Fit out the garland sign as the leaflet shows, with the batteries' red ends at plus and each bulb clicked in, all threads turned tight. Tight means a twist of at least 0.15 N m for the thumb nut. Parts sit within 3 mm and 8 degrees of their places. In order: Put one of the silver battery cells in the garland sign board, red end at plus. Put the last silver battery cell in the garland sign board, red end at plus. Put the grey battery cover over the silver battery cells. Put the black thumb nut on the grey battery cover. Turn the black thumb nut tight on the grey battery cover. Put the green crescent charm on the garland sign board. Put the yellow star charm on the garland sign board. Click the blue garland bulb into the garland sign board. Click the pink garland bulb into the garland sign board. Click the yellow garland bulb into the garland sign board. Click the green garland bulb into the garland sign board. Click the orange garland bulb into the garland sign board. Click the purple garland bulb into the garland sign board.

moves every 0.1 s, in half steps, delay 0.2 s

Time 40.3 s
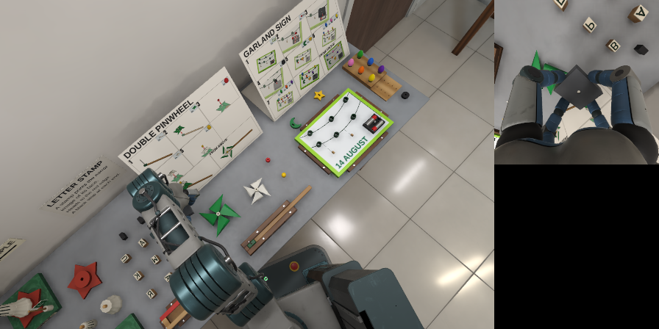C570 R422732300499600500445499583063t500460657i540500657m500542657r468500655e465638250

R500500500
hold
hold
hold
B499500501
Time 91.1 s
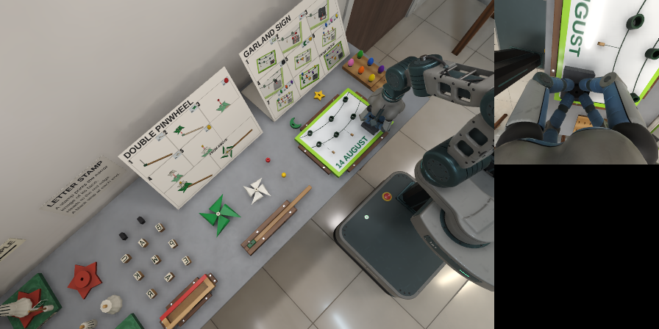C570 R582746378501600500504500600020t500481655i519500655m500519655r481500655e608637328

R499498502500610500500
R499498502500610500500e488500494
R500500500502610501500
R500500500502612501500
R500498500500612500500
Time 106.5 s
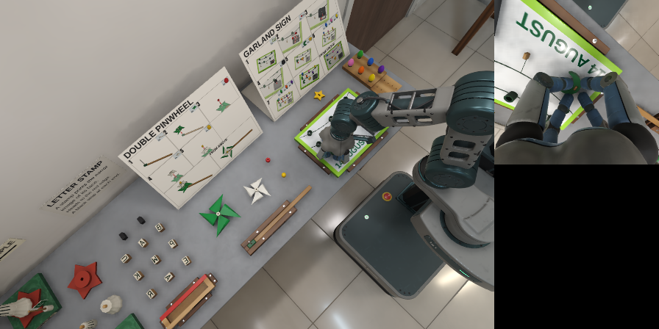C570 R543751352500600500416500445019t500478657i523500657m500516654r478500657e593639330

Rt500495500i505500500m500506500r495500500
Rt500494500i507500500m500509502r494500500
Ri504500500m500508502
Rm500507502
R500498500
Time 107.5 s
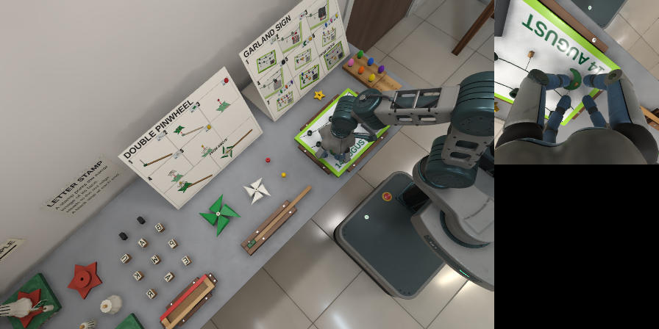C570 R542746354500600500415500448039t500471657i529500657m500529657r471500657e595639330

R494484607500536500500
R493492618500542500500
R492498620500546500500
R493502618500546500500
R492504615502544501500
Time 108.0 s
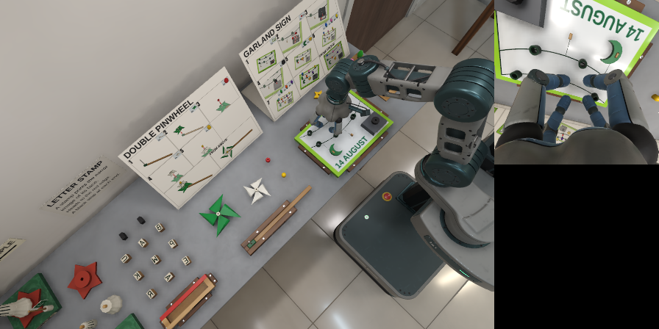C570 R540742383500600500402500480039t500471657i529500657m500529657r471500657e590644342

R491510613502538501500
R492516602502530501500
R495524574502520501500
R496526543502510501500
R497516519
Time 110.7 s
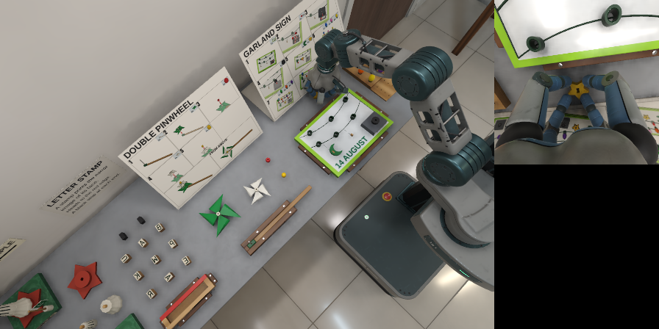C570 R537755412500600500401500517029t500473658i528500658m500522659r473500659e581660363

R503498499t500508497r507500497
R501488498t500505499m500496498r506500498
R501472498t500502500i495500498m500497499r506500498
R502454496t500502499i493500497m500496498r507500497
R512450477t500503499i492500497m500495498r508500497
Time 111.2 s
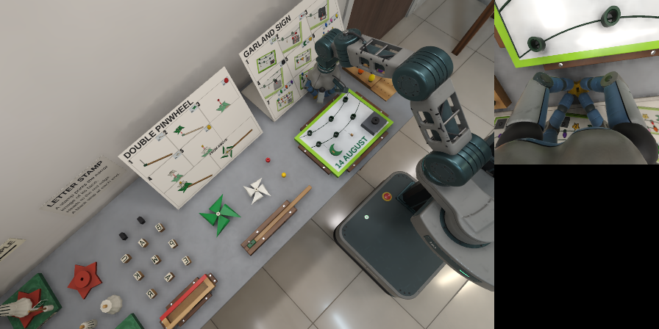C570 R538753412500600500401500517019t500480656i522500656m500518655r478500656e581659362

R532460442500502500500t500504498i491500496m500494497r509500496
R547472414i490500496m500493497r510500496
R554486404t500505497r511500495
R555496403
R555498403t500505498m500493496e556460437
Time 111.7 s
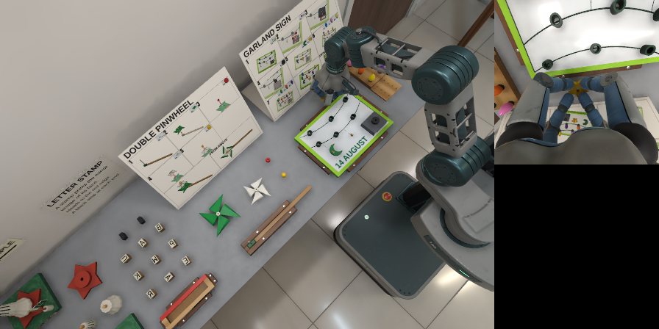C570 R545743399499600501402499518019t500480656i522500656m500518655r479500656e591645348

R554500404499502497500e556470439
R553504408
R542508423
R529510445
R517510468
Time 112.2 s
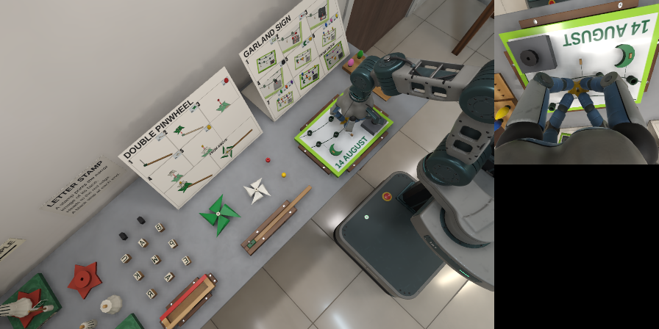C570 R560743374500600501402500518019t500480656i522500656m500518655r479500656e606638332

hold
hold
hold
R501502498
R499506497
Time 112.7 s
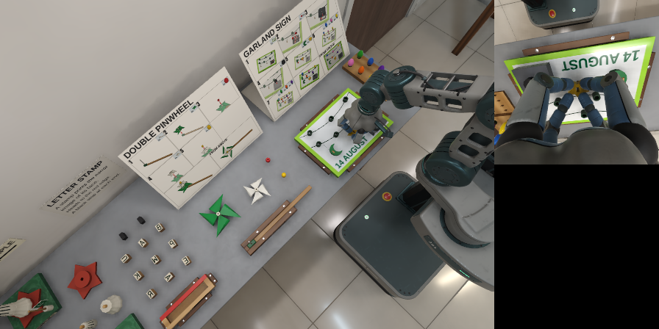C570 R563745368500600500402500518019t500480656i522500656m500518655r479500656e607637330

R499508497500498500500
R499508497
R501510498
R500514500
R500518500
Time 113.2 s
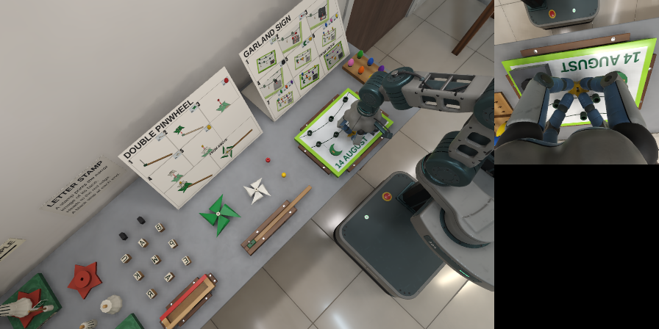C570 R563747367500600500402500518019t500480656i522500656m500518655r479500656e606637330

R500520500
R500520500
R500520500
hold
hold
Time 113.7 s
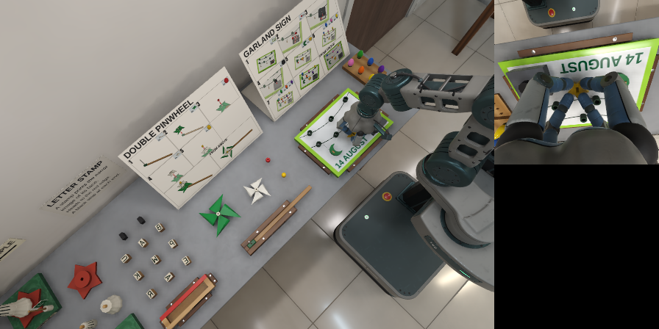C570 R562748367500600501402500517019t500478657i521500656m500516652r480500655e605637331

R504504500
R504494500
R502486501
R499480502
R499486502
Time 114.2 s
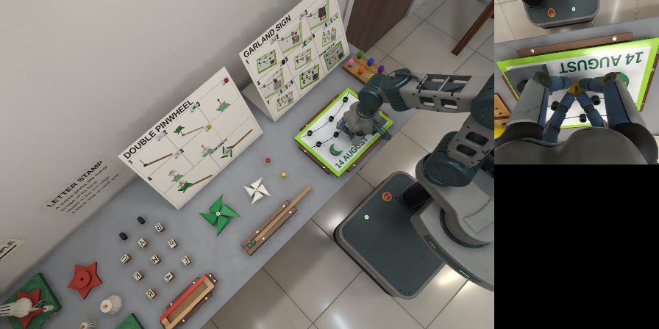C570 R563748367500600500402500518019t500476657i520500656m500514652r482500655e606637330

hold
hold
hold
R498502499500496500500
R496504500500492500500
R496504500500492500500
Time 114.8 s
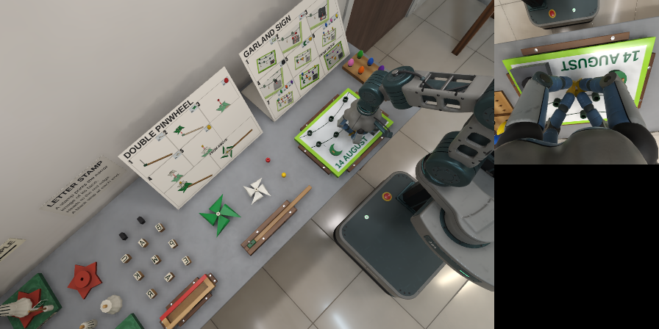C570 R562745368500600500402500517019t500476657i520500656m500514653r482500655e606637330

R498504499500494500500
R500508500
R500514500
R500518500
R500518500
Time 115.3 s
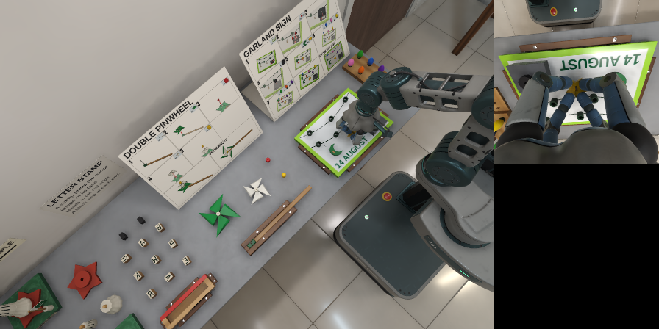C570 R562747368500600500401500512019t500476657i520500656m500514653r482500655e605638331

R500512500
hold
hold
R500498500
R502488501
R502480501
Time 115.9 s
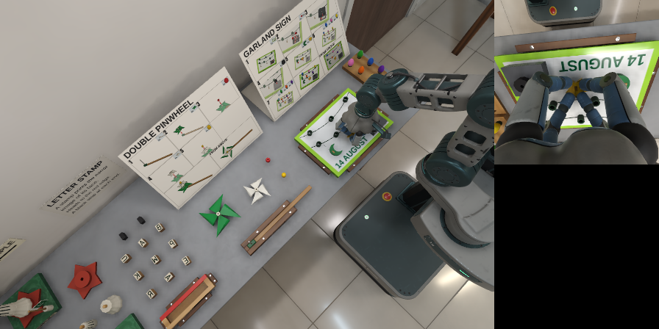C570 R562749368500600500401500512019t500476657i519500655m500514652r482500655e604638332

R502476501
hold
R500496500
hold
hold
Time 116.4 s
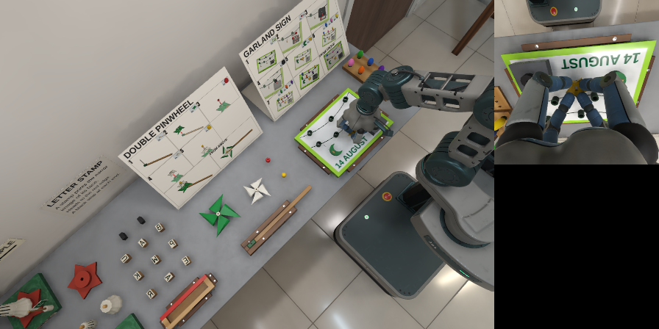C570 R562745368500600500401500512019t500476657i520500655m500514652r482500655e606637330

R498504499
R498508499
R498510499
R500510500
R500510500
R500510500
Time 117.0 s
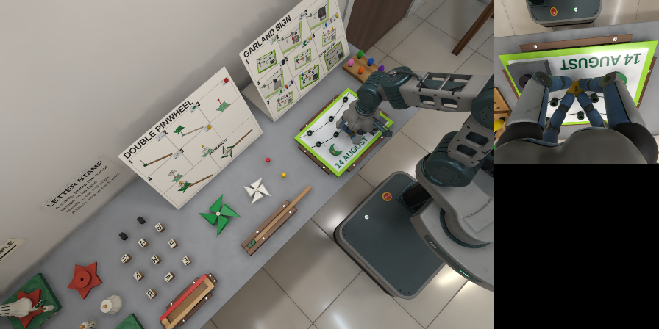C570 R562747368500600500401500512019t500476657i520500655m500514652r482500655e605638331

R500510500
R500508500
R500504500
hold
hold
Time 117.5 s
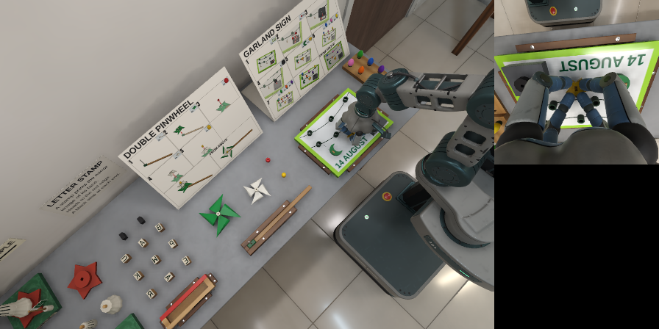C570 R562749368500600500401500512019t500476657i520500655m500514652r482500655e604638332

Rt500507497i494500497m500499500r505500498
R500500500t500501498i501500499m500506502r498500500
Rt500495500i509500502m500515505r490500502
Rt500492500i512500502m500517504r487500502
Rm500512503r489500502
hold
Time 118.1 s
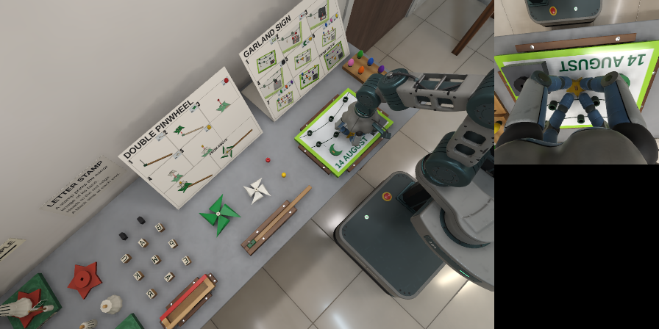C570 R562749368500600500401500512034t500472657i526500656m500525656r474500656e604638332

R500496500t500500501i500500501m500501500r499500500
R500484500t500504499i494500498m500495498r506500498
R501468503t500503500i498500500m500498500r502500500
R508456520t500503499i496500499m500496499r503500499
R516452547t500499501i502500501m500503501r497500501
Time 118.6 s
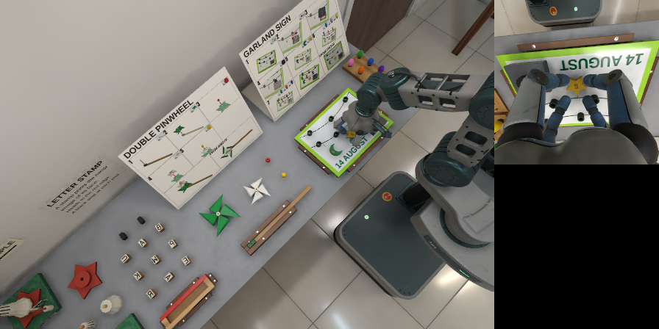C570 R562744369500600501401500512037t500471657i528500657m500528656r472500656e606637330

R526464579t500503499i496500499m500497499r504500499
R536480604t500499500i501500500m500502501r498500501
R541492616t500503499i496500499m500496499r504500499
R542496619t500499501i502500501m500501501r499500501e504516574
R540498618r499500501
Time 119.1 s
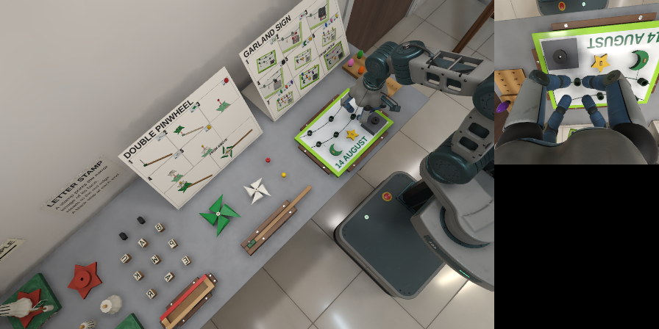C570 R570737393500600500401500512035t500473657i526500656m500527656r473500656e608639340

R542500619m500502501
R540502618
R541502616
R540504613502500501500
R535506606
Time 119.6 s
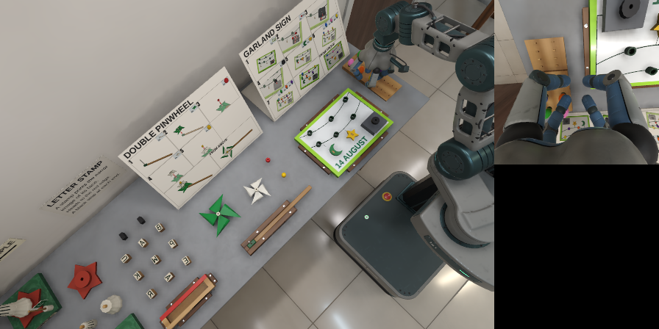C570 R581737425501600499401501512037t500472658i528500657m500528657r472500657e608647361

R529508583
R519510555
R507506526
hold
hold
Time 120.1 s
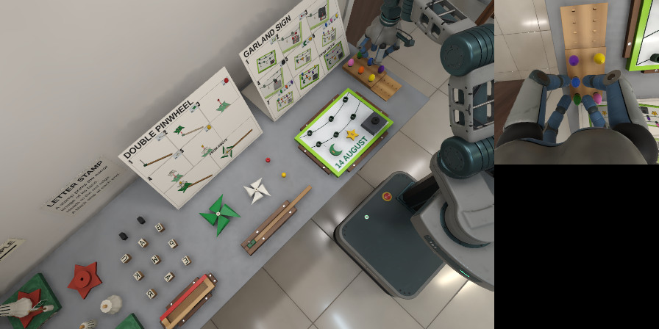C570 R587739442500600500401500512037t500472658i528500657m500528657r472500657e609658375

hold
hold
hold
R497498501
hold
hold
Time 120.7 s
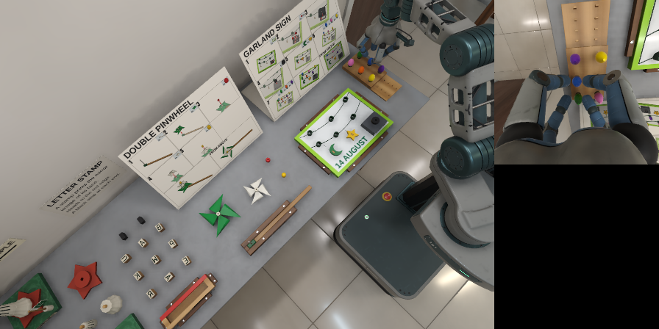C570 R586739442500600500401500512037t500472658i528500657m500528657r472500657e609658375

hold
R500522500
R497542501
R497546501
R500536500
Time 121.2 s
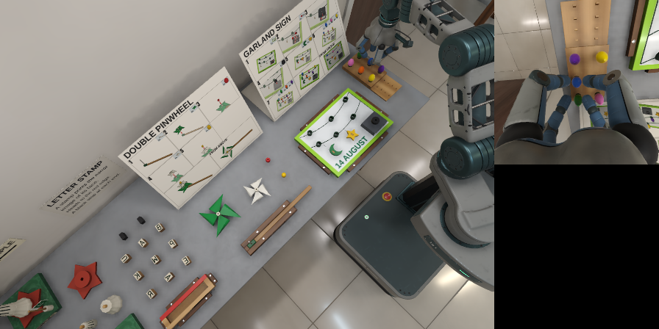C570 R586744442500600500401500512037t500472658i528500657m500528657r472500657e608659376

R501520498
hold
hold
hold
Rt500506500i494500500m500495500r506500500
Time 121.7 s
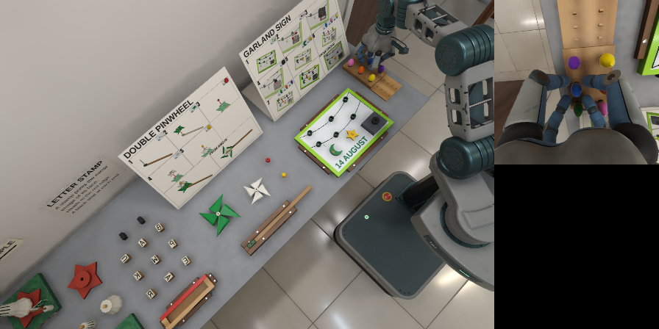C570 R586749442500600500401500512037t500472658i528500657m500528657r472500657e608660377

Rt500512500i488500500m500489500r512500500
R500500500t500512500i488500500m500488500r512500500
Rt500506500i495500500m500490500r505500500
Rt500502500i497500500m500498500r502500500
Rt500509495i487500493m500488493r513500493
Rt500517489i474500484m500475484r526500484
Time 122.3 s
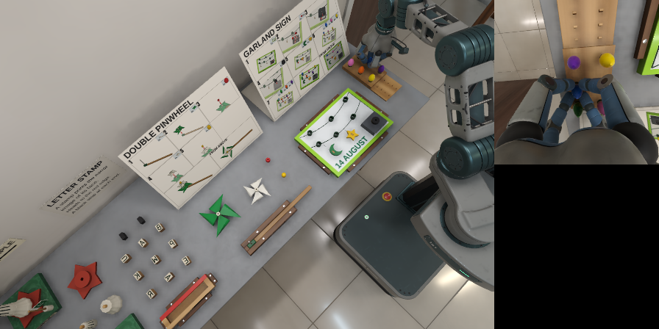C570 R586748442500600500401500512017t500482658i519500658m500518658r481500658e608660377

Rt500522486i467500478m500468478r533500478
R500496500t500522487i468500478m500468478r532500478
R500484500i468500478r532500478
R498468499m500468478
R493446492
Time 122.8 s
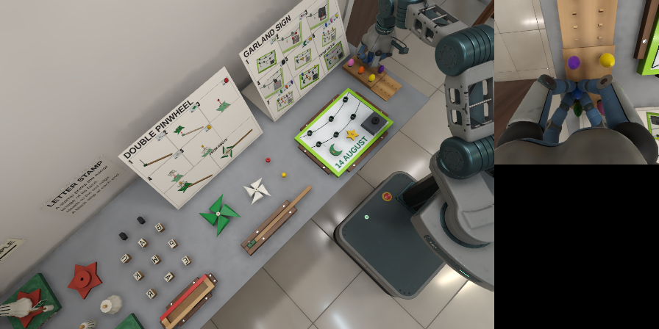C570 R586747442500600500401500512013t500485656i516500657m500517657r484500657e608660377

R482428482
R462432456e494466461
R439448430e487462448
R426470416
R421490409
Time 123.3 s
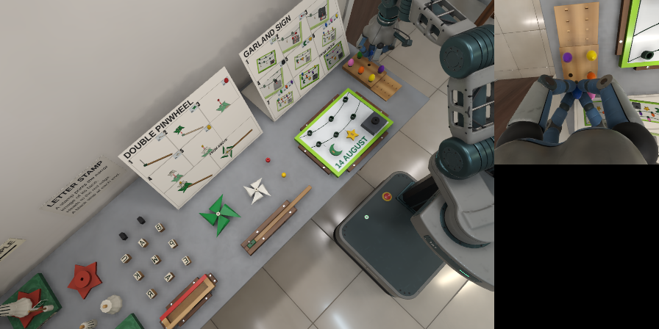C570 R578732433500600501401500512013t500485656i516500657m500517657r484500657e607652367

R419500408
R419500408
R419500408
R419500408
R419500408
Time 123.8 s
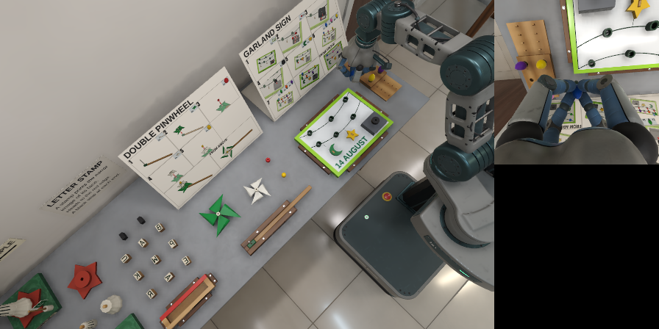C570 R559730410500600501401500512013t500485656i516500657m500517657r484500657e598645352

R419500408
R419500408e469496464
R421504409
R427518415
R435534426t500520488i468500477m500467477
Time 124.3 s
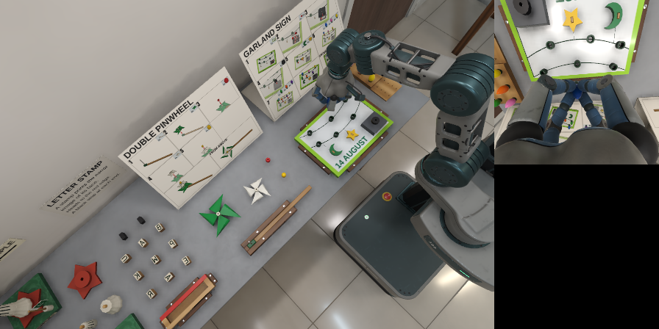C570 R537731385500600501401500512013t500485656i516500657m500517657r484500657e589643340

R457544453
R482542479
R497526494
R499508497
hold
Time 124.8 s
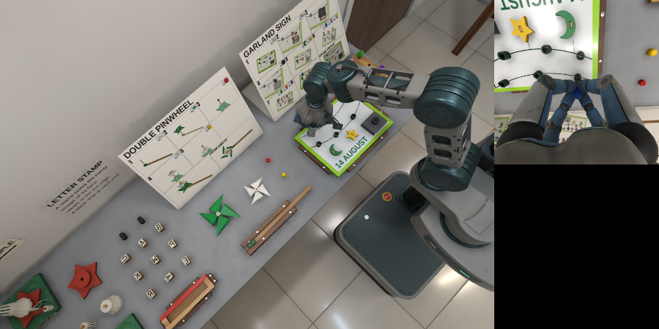C570 R525740371501600500401501512013t500485656i516500657m500517657r484500657e581645337

hold
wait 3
R502500501
hold
hold
hold
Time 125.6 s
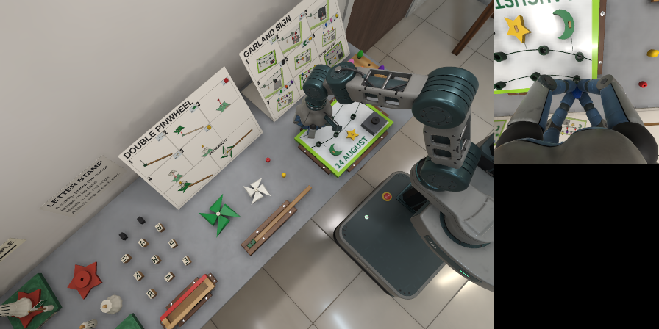C570 R525740371500600500401500512013t500485656i516500657m500517657r484500657e581645337

R498504499
R498512499
R498516499
R500518500
R500520500
R501522498
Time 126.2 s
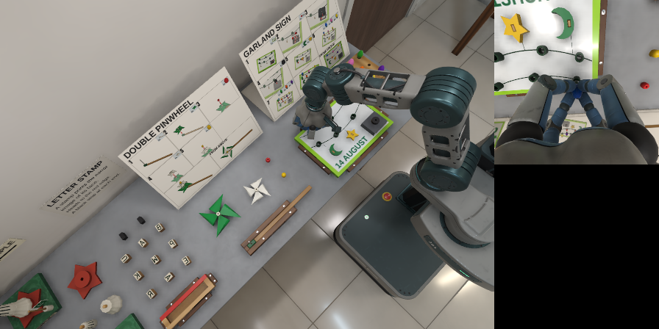C570 R525743371500600500401500512013t500485656i516500657m500517657r484500657e580646338

R501518498
R500518500
R500522500
R502524501t500521487i468500478m500468478
hold
